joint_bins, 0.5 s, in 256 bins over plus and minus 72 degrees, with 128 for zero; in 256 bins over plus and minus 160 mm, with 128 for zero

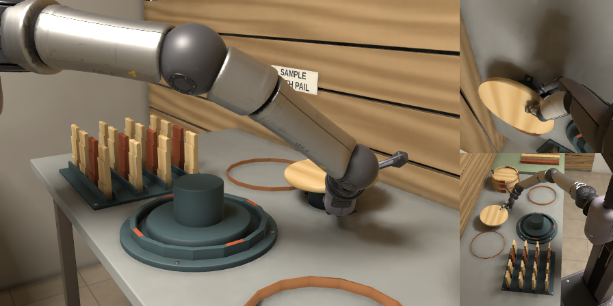R joints 85 83 46 53 13 -53 68, 451 -549 54, 90 44 0, 0 0 -100, 5, tips 12 29 104, 20 47 105, 6 48 104, -8 34 51. Torso joints 779. Base. Camera -395 -772 380, 84 46 -29, 48 -88 0

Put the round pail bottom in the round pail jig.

148 152 140 146 81 109 140 0 128 129 127 128 129 129 128 128 128 128 128 126 128 128 128 128
